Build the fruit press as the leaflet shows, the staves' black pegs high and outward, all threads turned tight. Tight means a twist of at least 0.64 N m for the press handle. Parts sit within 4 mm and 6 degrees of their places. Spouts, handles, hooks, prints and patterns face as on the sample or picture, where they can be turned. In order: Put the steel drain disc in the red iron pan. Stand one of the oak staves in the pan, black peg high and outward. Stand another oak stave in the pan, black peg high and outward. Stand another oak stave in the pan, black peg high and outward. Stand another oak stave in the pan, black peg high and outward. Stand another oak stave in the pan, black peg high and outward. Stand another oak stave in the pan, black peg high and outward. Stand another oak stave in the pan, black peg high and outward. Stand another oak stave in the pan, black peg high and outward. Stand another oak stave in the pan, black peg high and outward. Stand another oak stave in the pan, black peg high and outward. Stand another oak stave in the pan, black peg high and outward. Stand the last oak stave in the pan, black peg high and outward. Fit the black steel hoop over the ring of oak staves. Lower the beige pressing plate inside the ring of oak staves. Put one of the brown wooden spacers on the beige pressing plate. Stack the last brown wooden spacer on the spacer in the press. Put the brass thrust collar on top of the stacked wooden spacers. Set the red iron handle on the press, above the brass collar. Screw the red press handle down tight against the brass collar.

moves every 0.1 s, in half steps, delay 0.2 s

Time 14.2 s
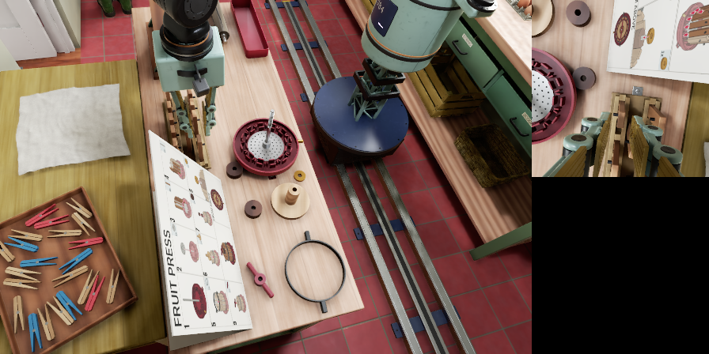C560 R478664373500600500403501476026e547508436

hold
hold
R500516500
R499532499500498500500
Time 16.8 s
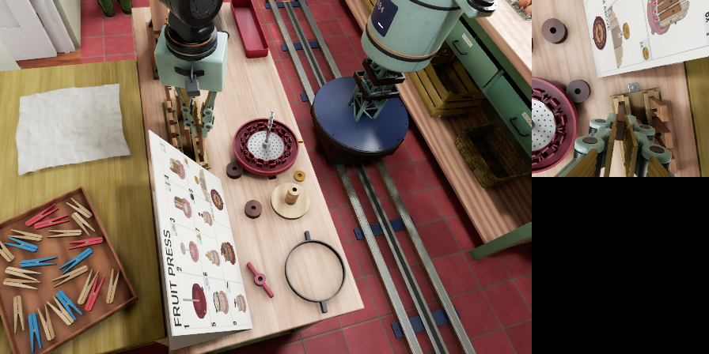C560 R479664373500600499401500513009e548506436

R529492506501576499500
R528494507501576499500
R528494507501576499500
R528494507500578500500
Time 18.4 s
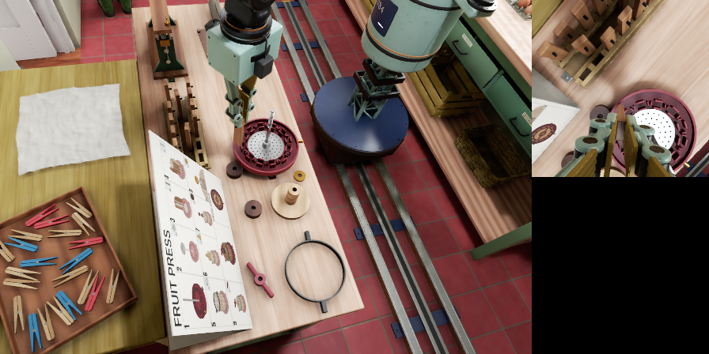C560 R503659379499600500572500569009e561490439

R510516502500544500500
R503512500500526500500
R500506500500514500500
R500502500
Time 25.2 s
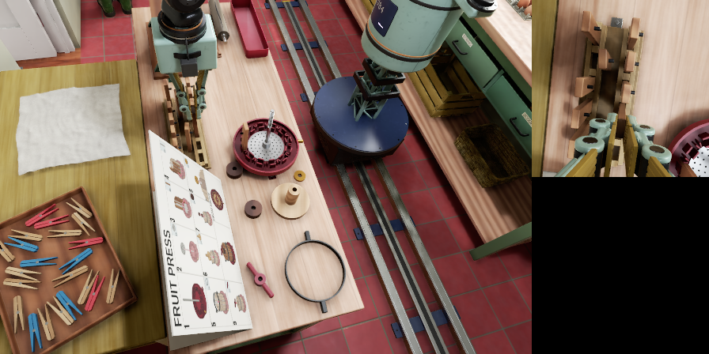C560 R472670392500600500597500525009e540506445

R526468498501430499500
R536480498500422500500
R538486498500422500500
R541490495501422499500
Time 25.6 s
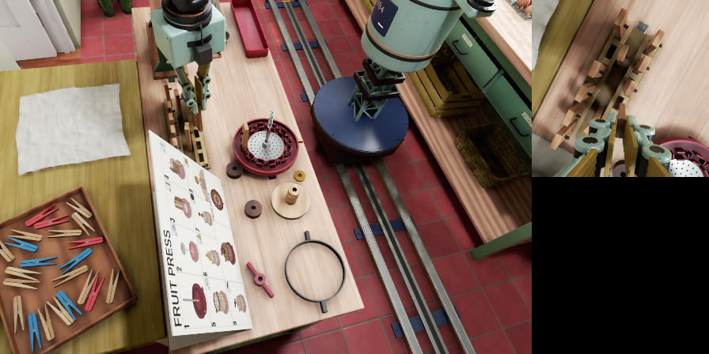C560 R476663392500600500578500563009e544500446

R541492495501422499500
R541492495501420499500
R541494495501420499500
R543496496501422499500
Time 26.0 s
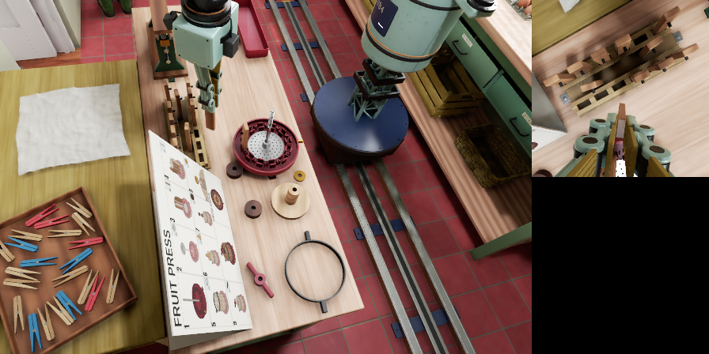C560 R484661391499600500531501595009e549495446

R543492496501422499500
R543490496500420497500
R543492496500420497500
R541496498501422499500
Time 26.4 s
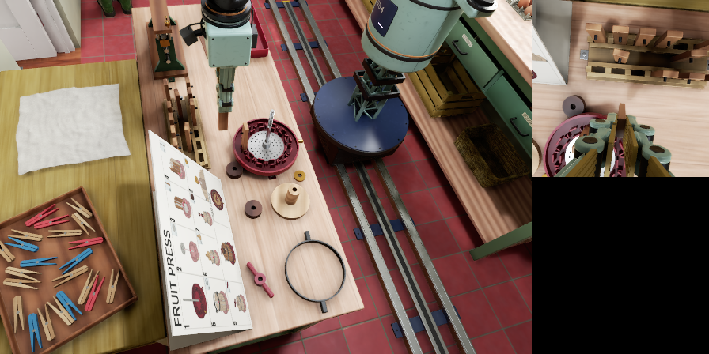C560 R493660390499600500473500596009e554491445

R541496495501422499500
R541504495501420499500
R534512496501424499500
R523518498500438497500
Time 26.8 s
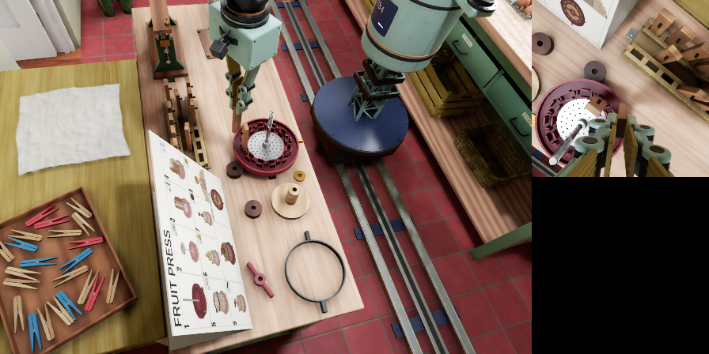C560 R502659389499600500425499566009e559487444

R510518499500454497500
R503514500499472499500
R501506499500488500500
R500500500500496500500
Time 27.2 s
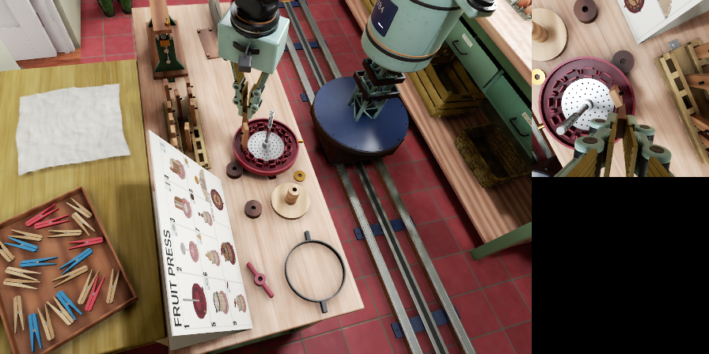C560 R506662389500600500405500530009e561487442

R500500500
hold
hold
hold
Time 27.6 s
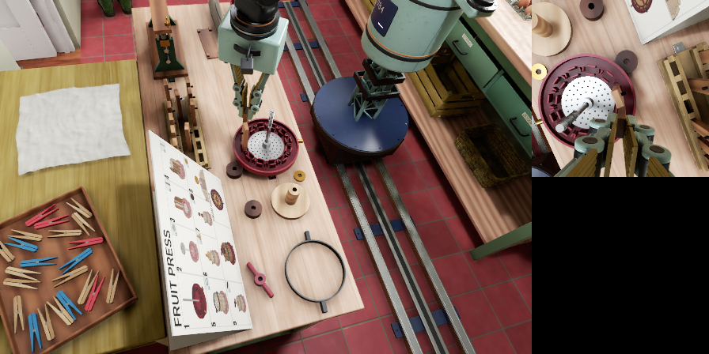C560 R506663389500600500404500527009e560488442

R501502499
R501506499
R501510499
R501512499
R500512500
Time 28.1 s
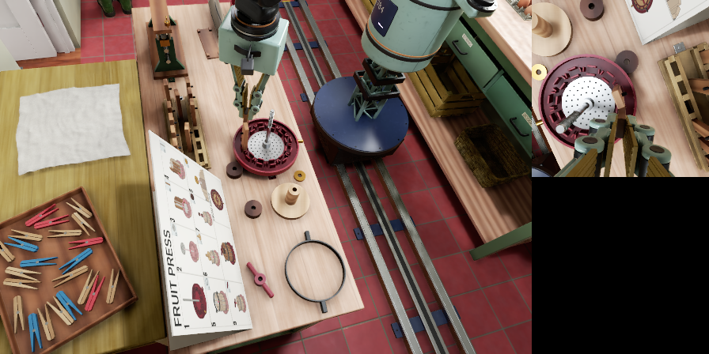C560 R507664388500600500404500527009e560488442

R500512500
R500512500
R500512500
R500512500
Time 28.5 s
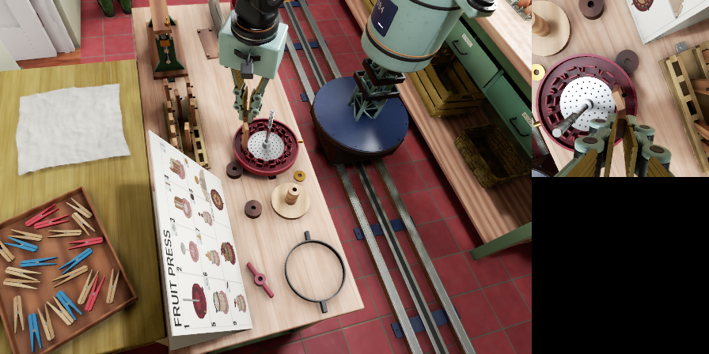C560 R507666388500600500404500527009e559490441

R500510500
R500506500
hold
hold
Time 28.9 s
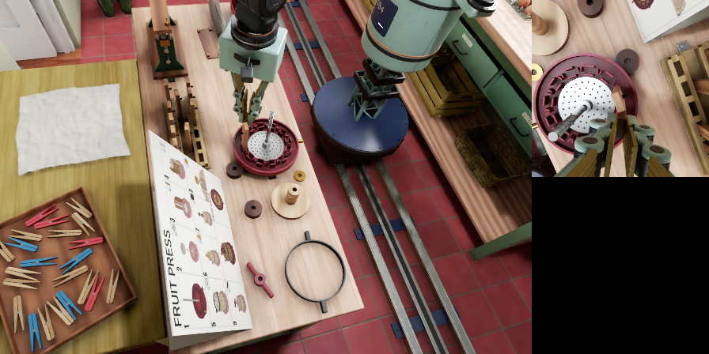C560 R507668388500600500404500527009e559491440

R500502500500500500515
hold
hold
hold
hold
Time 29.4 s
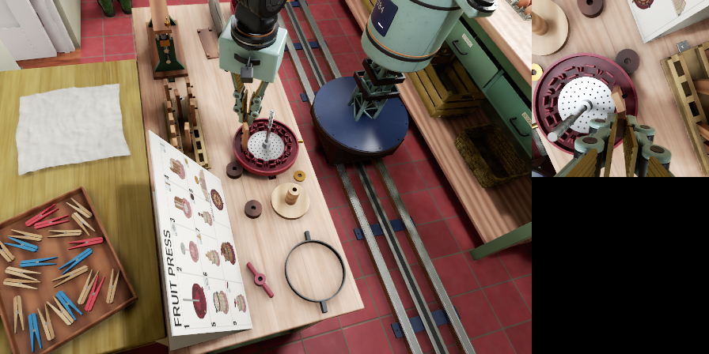C560 R507668388500600500404500527012e559491440

hold
hold
hold
hold
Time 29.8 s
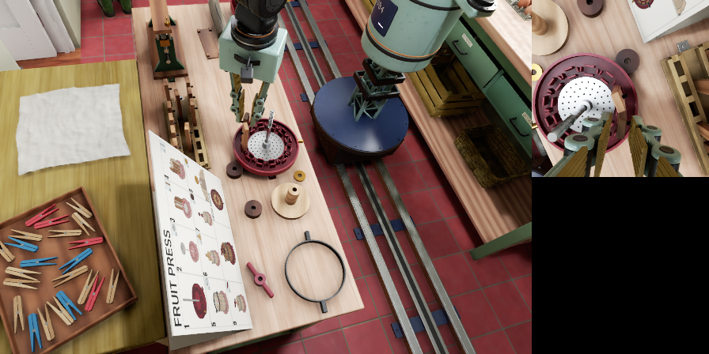C560 R507668388500600500404500527025e558491440

hold
hold
R500472500500496500500
R493448504500492500500
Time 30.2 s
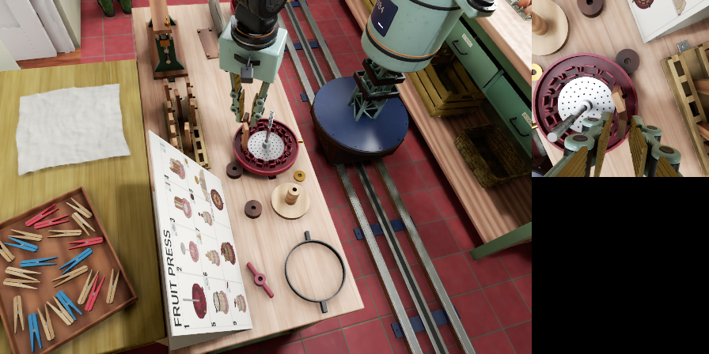C560 R507668388500600500404500527025e558491440

R461446516500482500500
R425470527500474500500
R402490538501470499500
R397498542500470500500
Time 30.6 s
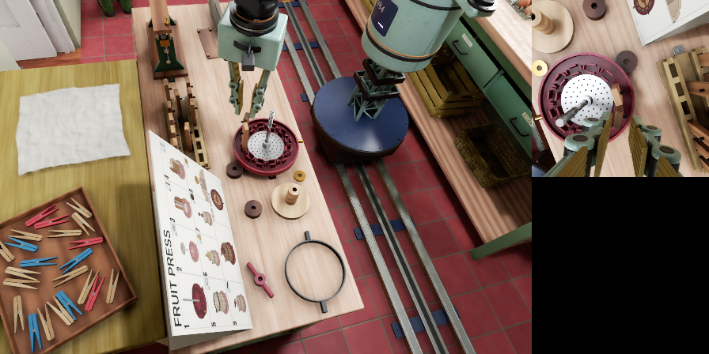C560 R504660390499600500402499521025e560487443

R395504542500470500500
R400508539499472501500
R416516533500470503500
R441524524500472503500
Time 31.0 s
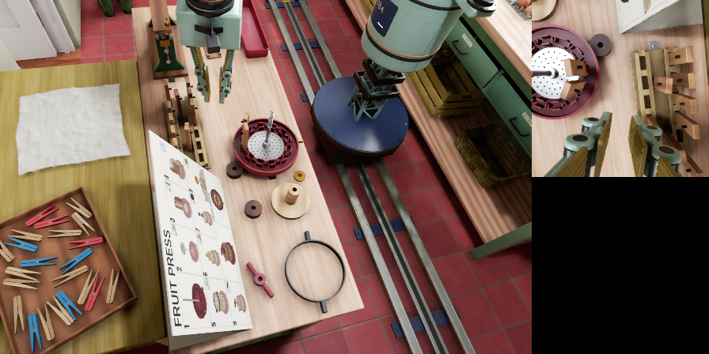C560 R483659398501600500400501499025e549492450

R465526512501476504500
R486520505500482506500
R497512500500490506500
R501506501500496503500
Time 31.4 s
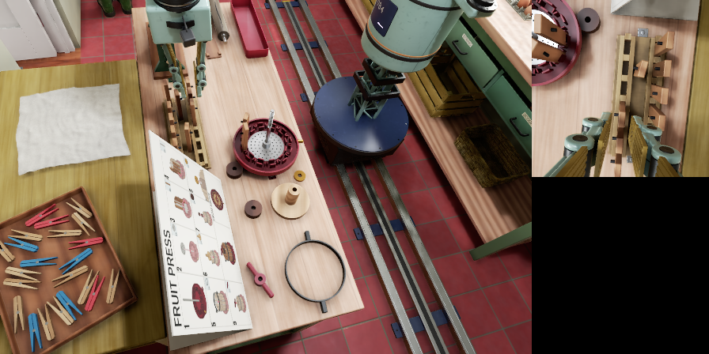C560 R470663403502600500402502479025e540499453

hold
R500502500
hold
hold
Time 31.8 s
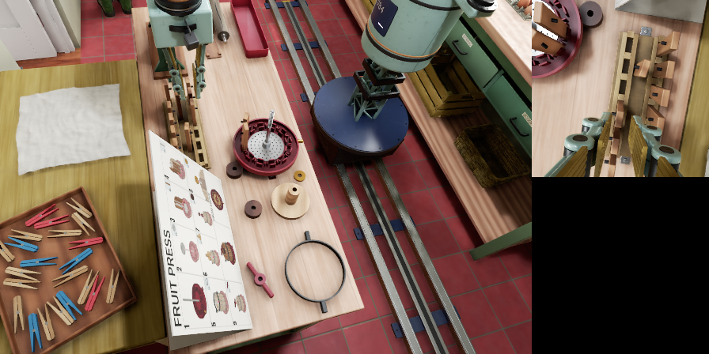C560 R469665403500600500403500474025e540500453

R503516500
R503530500500502500500
R501542501500504500500
R501536501
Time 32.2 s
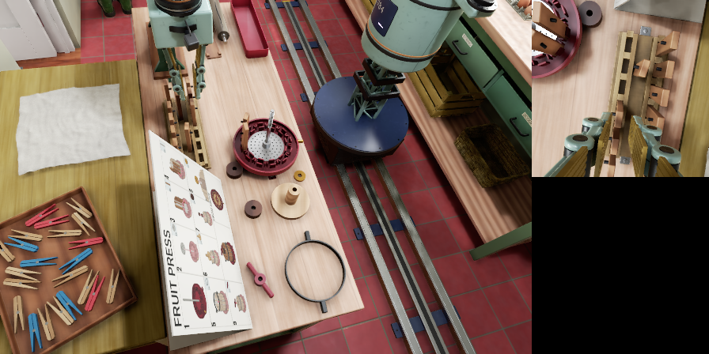C560 R469666403500600500403500474025e540500452

R500528500
R500520500500500500476
R500508500
R500504500
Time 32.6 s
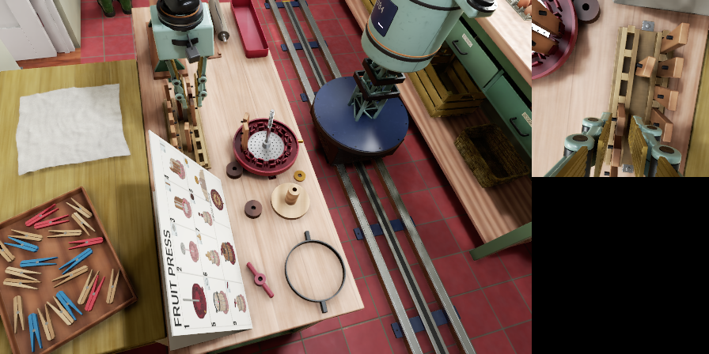C560 R470674403500600500403500476025e537505451

R500502500
hold
hold
hold
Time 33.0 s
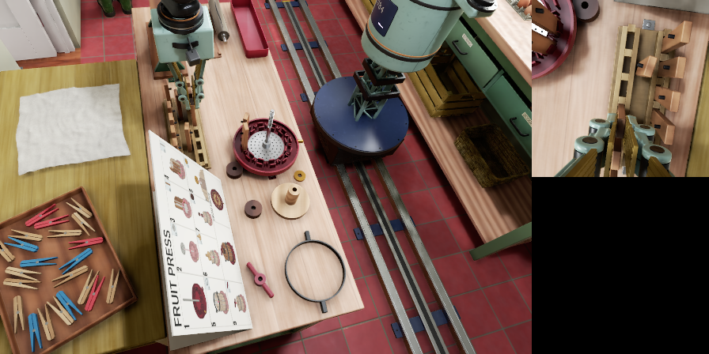C560 R470675403500600500403500476009e537506450

hold
R500474500
R501446499500506500500
R515422489500532500500
R531424477500558500500
R546432464501572499500
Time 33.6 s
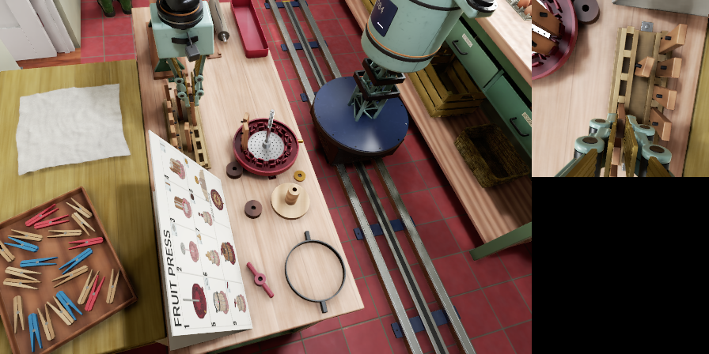C560 R470669403500600500403500478009e539502452

R556438457501574499500
R560446453500574497500
R560444453500574497500
R562444455500574497500
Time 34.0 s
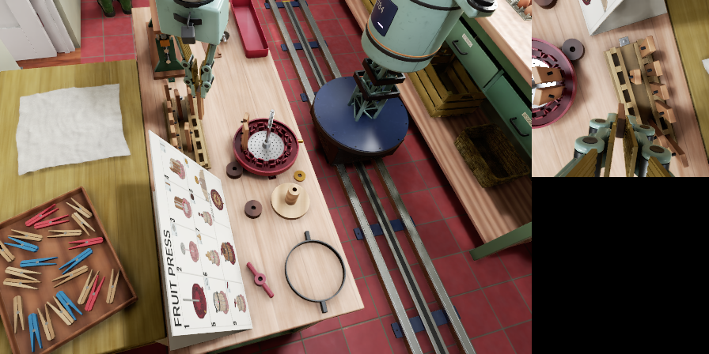C560 R478655397499600500403499525009e549492451

R562446455500574497500
R562448455500574497500
R562452452500574497500
R566466451500574497500
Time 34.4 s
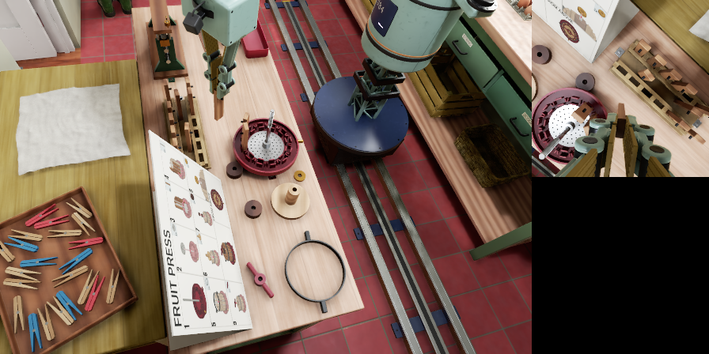C560 R491643387499600500429499571009e560484448

R566482448499572499500
R556520457499572499500
R543558467497574497500
R522586483497574497500
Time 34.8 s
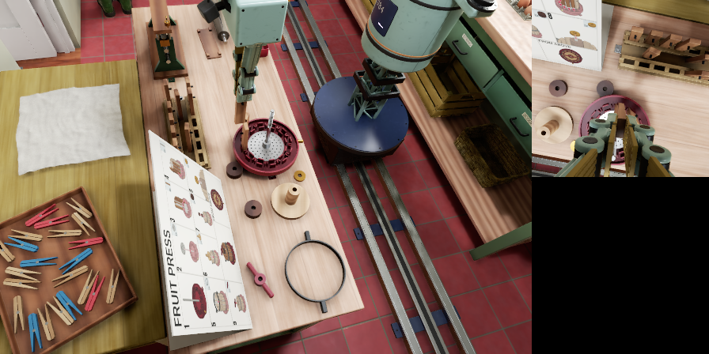C560 R505636377499600501476499597009e569479444

R509590495497574500500
R501584499497574500500
R500572500497572500500
R500546500499560501500
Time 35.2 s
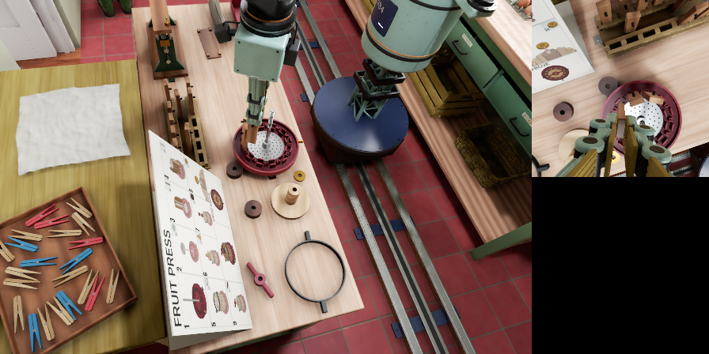C560 R511650372500600501529499596009e568486437

R500526500499544501500
R500512500499526501500
R500506500500514500500
R500502500
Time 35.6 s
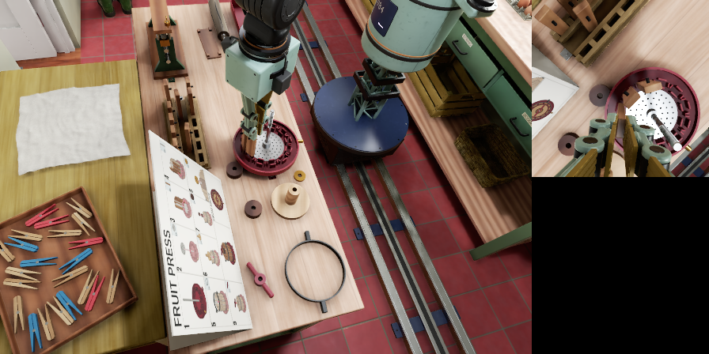C560 R511662372500600500567500574009e565492433

hold
hold
hold
R500502500
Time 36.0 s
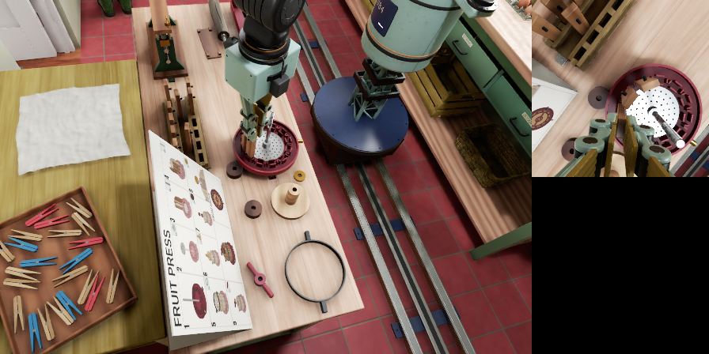C560 R511663372500600500572500570009e564492433

R500504500
R500508500
R500510500
R500510500
R501510501
